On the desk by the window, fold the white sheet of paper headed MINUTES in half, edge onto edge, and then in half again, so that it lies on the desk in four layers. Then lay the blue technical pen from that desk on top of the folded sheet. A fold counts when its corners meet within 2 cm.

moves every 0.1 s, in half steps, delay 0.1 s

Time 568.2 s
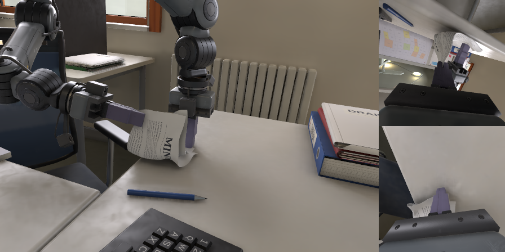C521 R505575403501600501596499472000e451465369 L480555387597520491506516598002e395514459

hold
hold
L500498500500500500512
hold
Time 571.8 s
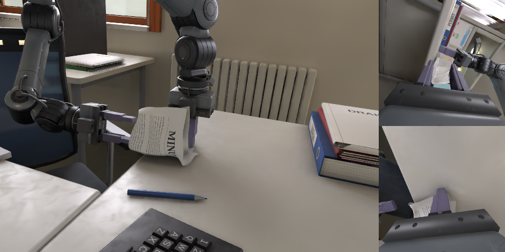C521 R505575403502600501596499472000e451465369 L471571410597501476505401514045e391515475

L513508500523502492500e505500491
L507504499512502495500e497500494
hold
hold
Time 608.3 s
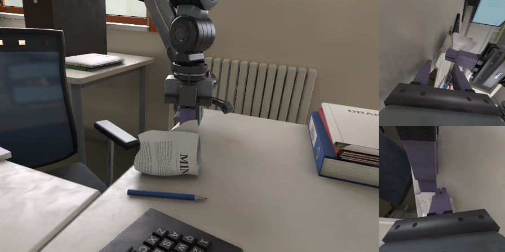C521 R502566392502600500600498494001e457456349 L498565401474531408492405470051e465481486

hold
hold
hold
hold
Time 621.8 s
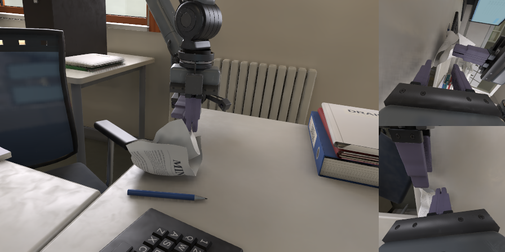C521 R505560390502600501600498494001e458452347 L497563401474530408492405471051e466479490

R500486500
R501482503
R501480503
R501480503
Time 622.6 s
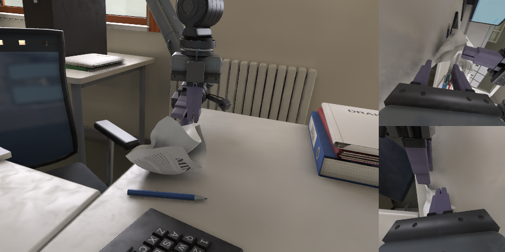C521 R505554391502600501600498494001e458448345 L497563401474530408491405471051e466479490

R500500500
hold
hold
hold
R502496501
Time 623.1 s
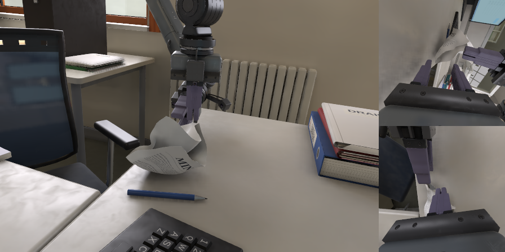C521 R505553391502600501600498494001e458448345 L497563401474530408491405471051e466479490

R504492500
R507488499
R507484499
R506482501
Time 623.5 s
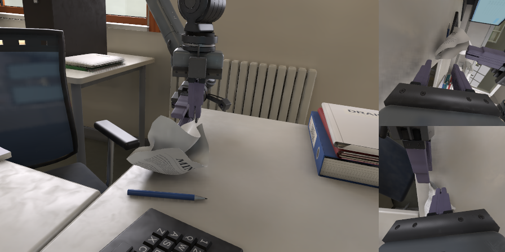C521 R506551391502600500600498494001e459447345 L497563401474530408491405471051e466479490

R506482501
R506486501
R504490500
R503496499
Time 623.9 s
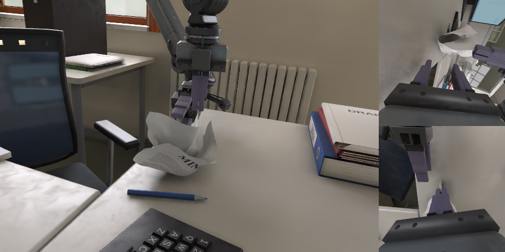C521 R507548391502600501600498494001e459445345 L497563401474530408491405471051e466479490

hold
hold
hold
hold
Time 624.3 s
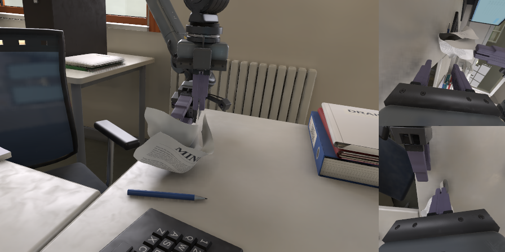C521 R508548391502600501600498494001e459444345 L497563401474530408491405471051e466479490

hold
hold
hold
hold
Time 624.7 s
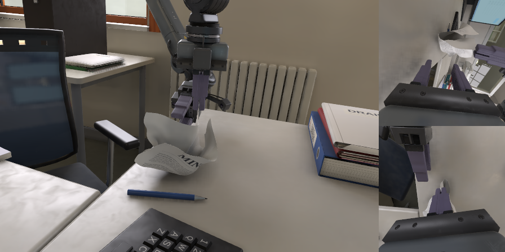C521 R508548391502600501600498494001e459444345 L497563401474530408491405471051e466479490

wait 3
L502500501
L505500503500502491500
L509500505499504481500
L512500507499506472500
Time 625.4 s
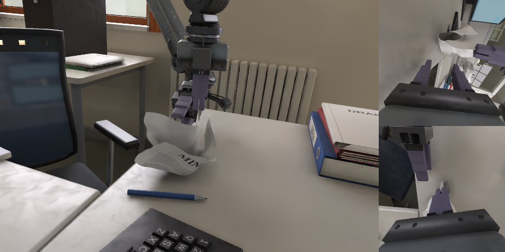C521 R507548391502600501600498494001e459444345 L497563401475532409487405471051e466478490

L516500509498508465500
L518500510498510458500
L519500508497512455500
L519500506497514455500
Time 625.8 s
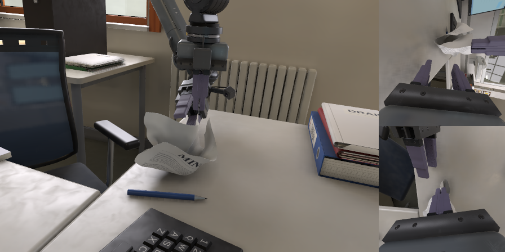C521 R508548391502600501600498494001e459444345 L501563403478537410459413474051e468475491

L519502503497514455500
L518502501496514457500
L517502498496516457500
L518502496494516456500
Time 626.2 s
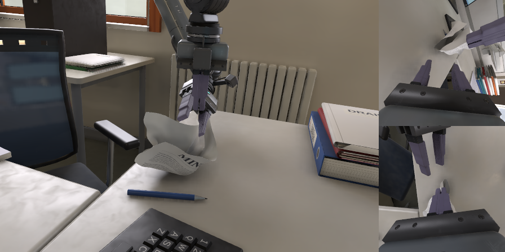C521 R508548391502600501600498494001e459444345 L505564403482541411430431483051e470473489

L516502495493518458500
L515504494492518459500
L516504491492518459497
L516506488492518459500
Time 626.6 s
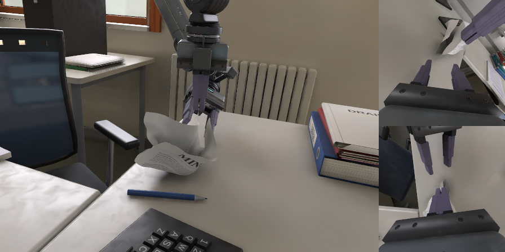C521 R508548391502600500600498494001e459444345 L509564402483542411410457497051e470474485

L515506485492518459500
L513508484492516459500
L512506486494514465497
L508506489495512472500
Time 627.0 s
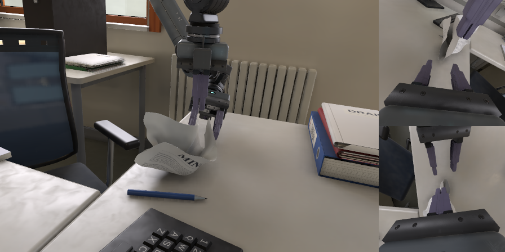C521 R508548391502600500600498494001e459444345 L512566399485542411401487511045e468478479

L506504489497510480500
L503502495499506490500
hold
L502500501
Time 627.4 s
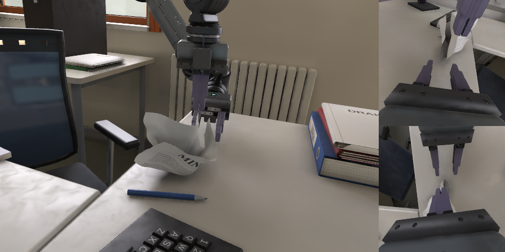C521 R508548391502600500600498494001e459444345 L513566397484542411402500517045e466482474

hold
hold
L498502495
L497504489
L495506484
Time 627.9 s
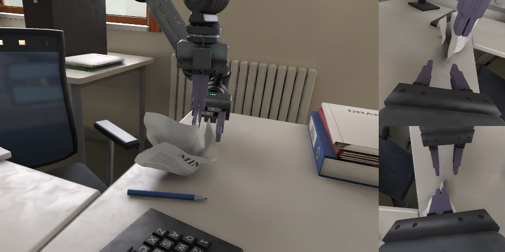C521 R508548391502600501600498494001e459444345 L513567397484542411402499517045e466482474

L494508481
L494508478500502500500
L494510478
L494510477501502498500
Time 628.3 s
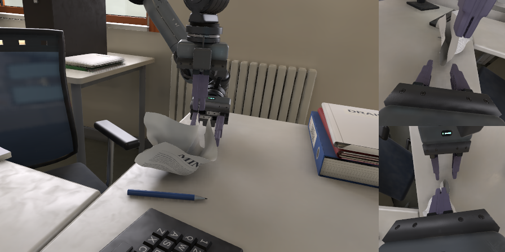C521 R508548391502600500600498494001e459444345 L512568393483542411402499518045e464484470

L493510476500502500500
L492508477500502500500
L493508480500502500500
L497506485
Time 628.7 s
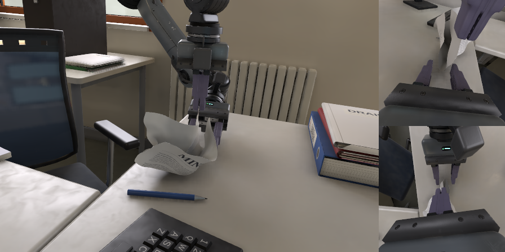C521 R508548391502600500600498494001e459444345 L510570388482542411402500519045e461487464

L497506489
L498502495
hold
hold
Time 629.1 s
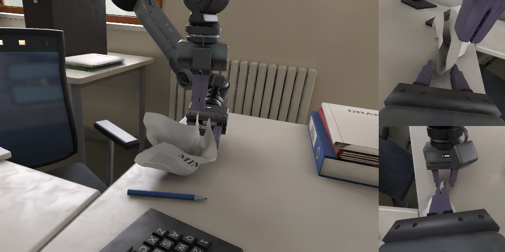C521 R507548391502600500600498494001e459444345 L509571385482542411402499520045e459488461

L500500500500500500489
hold
hold
hold
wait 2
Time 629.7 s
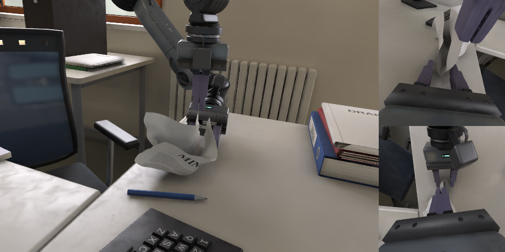C521 R508548391502600501600498494001e459444345 L509571386482542411402499520035e459488461

L500500500500500500490
hold
hold
hold
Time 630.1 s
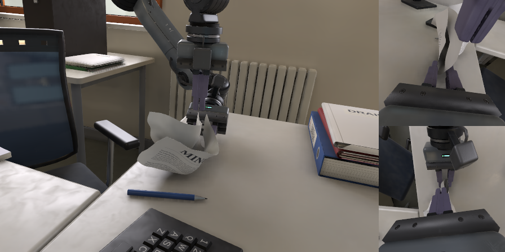C521 R508548391502600501600498494001e459444345 L509571386482542411402499520024e459488461

L500500500500500500490
hold
hold
hold
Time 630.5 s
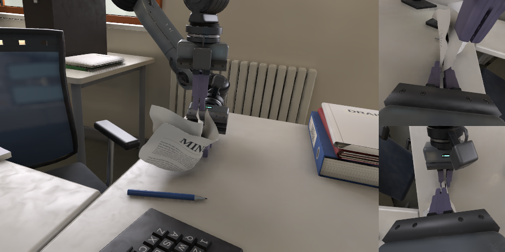C521 R508548391502600500600498494001e459444345 L509571386482542411402499520014e459488461

L500500500500500500493
L500500500500500500493
hold
hold
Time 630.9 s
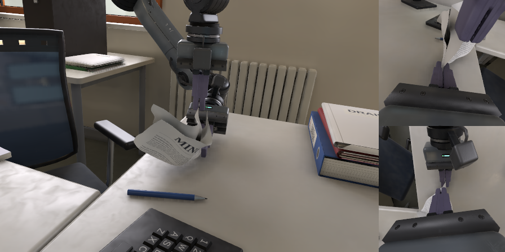C521 R508548391502600500600498494001e459444345 L509571386482542411402499520006e459488461

hold
hold
hold
hold
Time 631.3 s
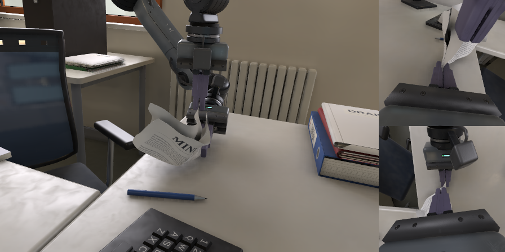C521 R508548391502600500600498494001e459444345 L509571386482542411402499520006e459488461

hold
hold
hold
hold
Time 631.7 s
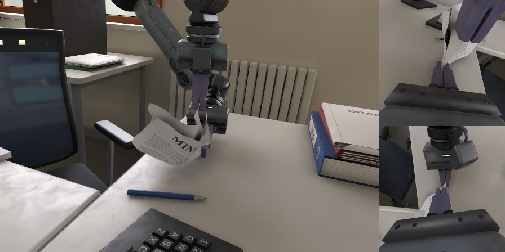C521 R508548391502600500600498494001e459444345 L509571386482542411402499520006e459488461

hold
hold
hold
hold
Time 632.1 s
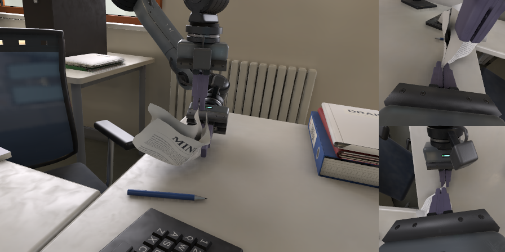C521 R508548391502600500600498494001e459444345 L509571386482542411402499520006e459488461

hold
hold
hold
hold
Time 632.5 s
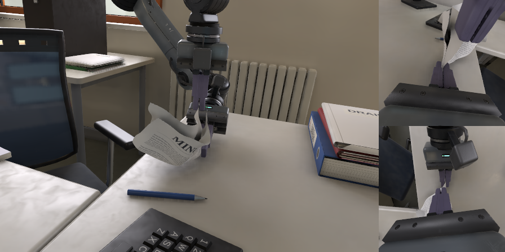C521 R508548391502600500600498494001e459444345 L509571386482542411402499520006e459488461

hold
hold
hold
hold
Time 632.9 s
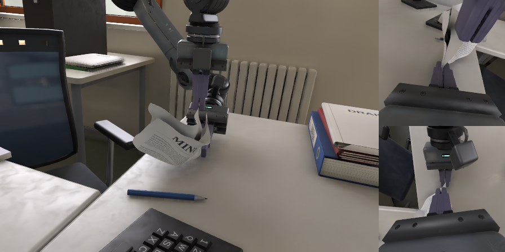C521 R508548391502600500600498494001e459444345 L509571386482542411402499520006e459488461

hold
hold
hold
hold
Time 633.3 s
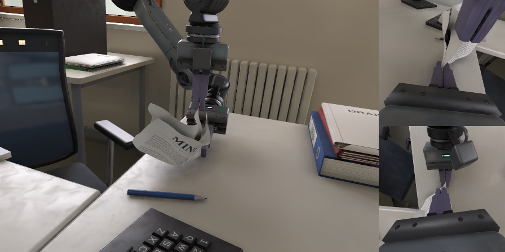C521 R508548391502600500600498494001e459444345 L509571386482542411402499520006e459488461

hold
hold
hold
hold
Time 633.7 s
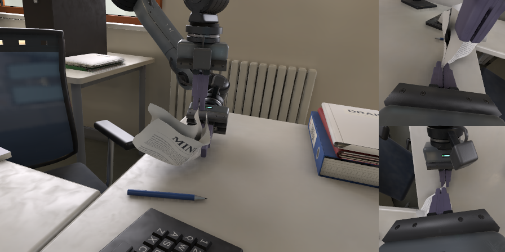C521 R508548391502600500600498494001e459444345 L509571386482542411402499520006e459488461

hold
hold
hold
hold
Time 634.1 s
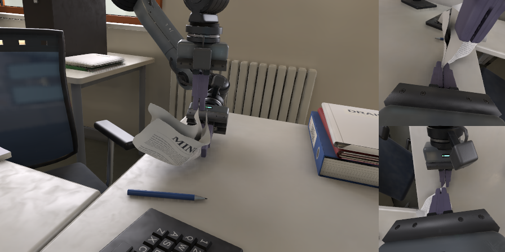C521 R508548391502600500600498494001e459444345 L509571386482542411402499520006e459488461

hold
hold
hold
hold
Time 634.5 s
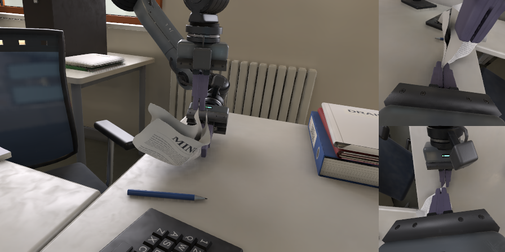C521 R508548391502600500600498494001e459444345 L509571386482542411402499520006e459488461

hold
hold
hold
hold
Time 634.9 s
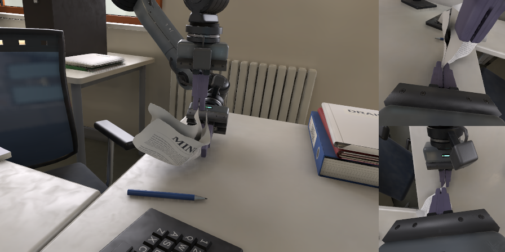C521 R508548391502600500600498494001e459444345 L509571386482542411402499520006e459488461

hold
hold
hold
hold
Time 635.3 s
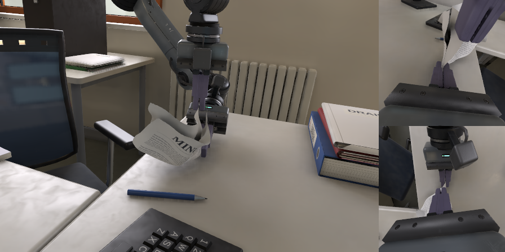C521 R508548391502600500600498494001e459444345 L509571386482542411402499520006e459488461

hold
hold
hold
hold
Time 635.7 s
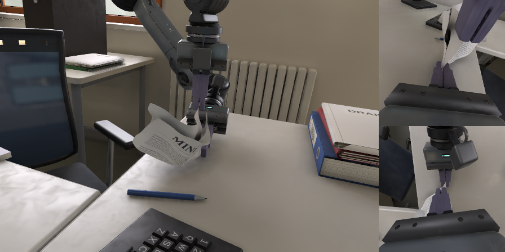C521 R508548391502600500600498494001e459444345 L509571386482542411402499520006e459488461

hold
hold
hold
hold
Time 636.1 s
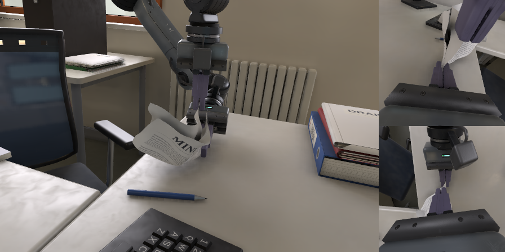C521 R508548391502600500600498494001e459444345 L509571386482542411402499520006e459488461

R501496498
R501494498
R502490496
R503486495 L500500500
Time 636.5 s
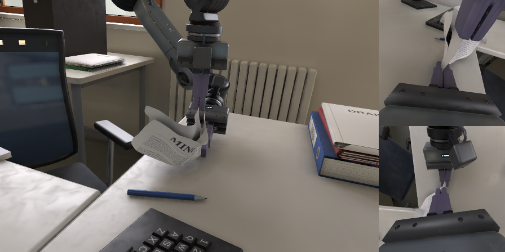C521 R508547391502600501600498494001e459444345 L509571385482542411402499520006e459488461

R503486495
R503490495
R500492496
hold
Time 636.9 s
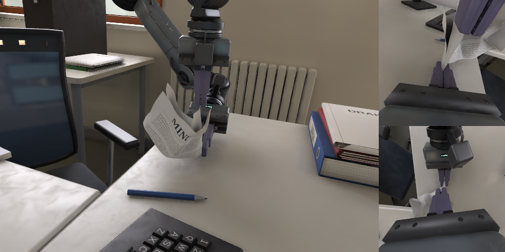C521 R508546390502600501600498494001e459443344 L509571385482542411402500520006e459488461

hold
hold
hold
hold
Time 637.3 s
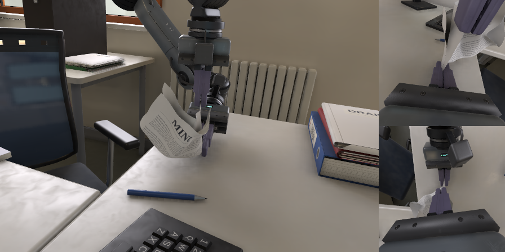C521 R508545390502600501600498494001e459443344 L509570385482542411402500520006e459488461

hold
hold
hold
hold
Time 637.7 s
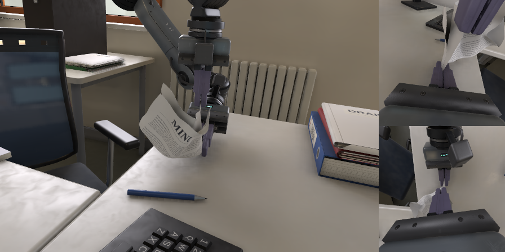C521 R508545390502600501600498494001e459443344 L509570385482542411402500520006e459488461

hold
hold
hold
hold
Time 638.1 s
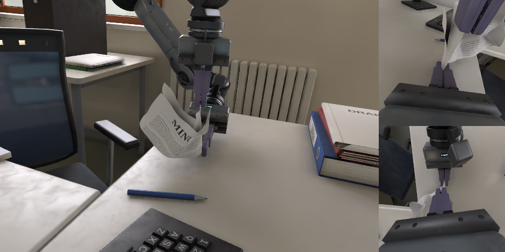C521 R508545390502600501600498494001e459443344 L509570385482542411402500520006e459488461

hold
hold
hold
hold
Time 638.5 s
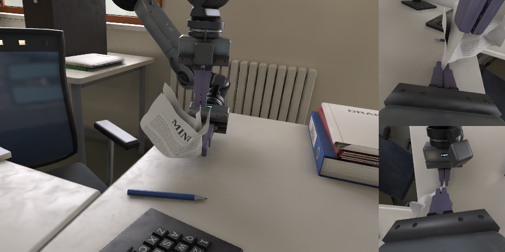C521 R508545390502600501600498494001e459443344 L509570385482542411402500520006e459488461

hold
R501500498
R499504497
R497506496
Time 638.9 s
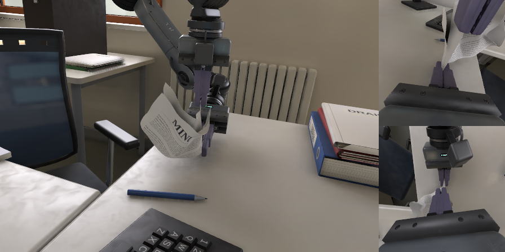C521 R508546390502600501600498494001e459443344 L509571385482542411402500520006e459488461

R497506496497500501525
hold
hold
hold
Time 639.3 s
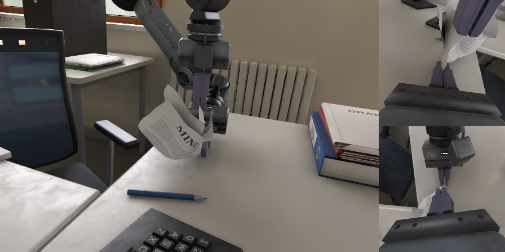C521 R508547389502600500600498494001e459444344 L509571385482542411402499520006e459488461

hold
hold
hold
hold
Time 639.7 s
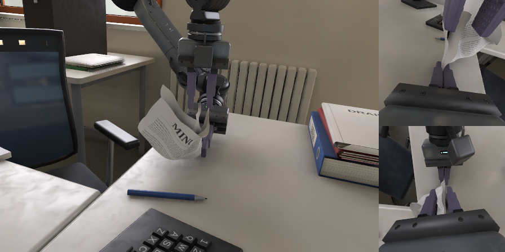C521 R508547389502600500600498494026e459443344 L509571385482542411402499520006e459488461

R500500500500500500503
R500494500
R502486501500500500511
R501476503
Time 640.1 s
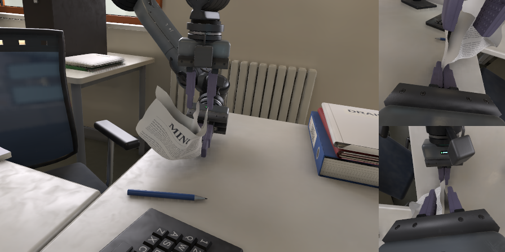C521 R508546389502600500600498494029e459443344 L509571385482542411402499520006e459488461

R501470503500500500513
R501468503
R501470503502500501507
R501476503
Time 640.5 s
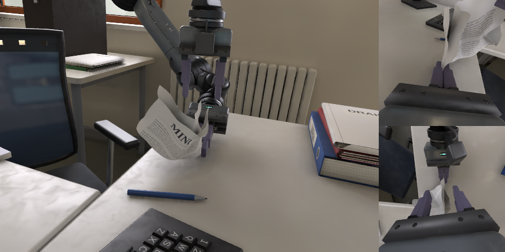C521 R508540390502600500600498494053e460440343 L509571385482542411402499520006e459488461

R502484501
hold
R499498502
hold
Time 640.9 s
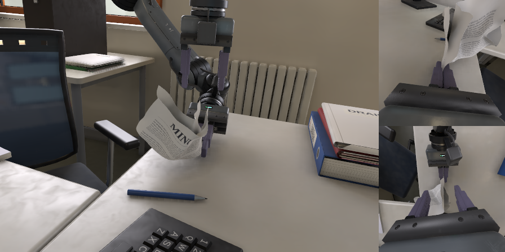C521 R508536390502600501600499494060e460437342 L509571385482542411402499520006e459488461

R500500500
hold
R500500500500500500507
R497492496500502500500
R493482492500504500518
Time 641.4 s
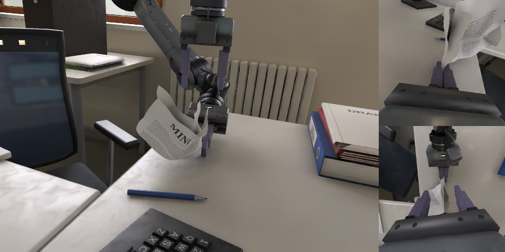C521 R508536390501600501600499494060e460437342 L509571385482542411402499520006e459488461

R490474485500506500500
R487470482500508500513
R483474477500510500500
R478480474500512500505
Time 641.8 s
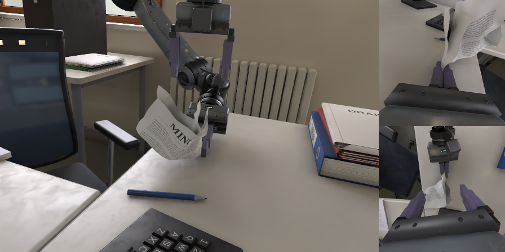C521 R506530387502600501599498489086e459434337 L509571385482542411402499520006e459488461

R474486472500512500500e492484459
R470492472499514502500
R468496471499514502500
R470496472500512500500e490490460
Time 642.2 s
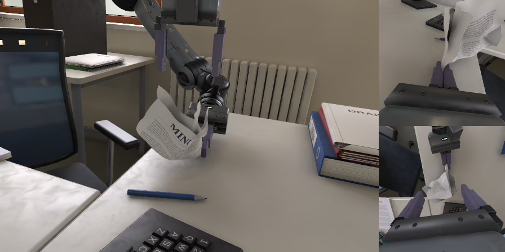C521 R500528381502600500598499479091e457431328 L509571385482542411402499520006e459488461

R474498477500510500500e490484472
R481500485500508500500e494484481
R490502493
R496500498
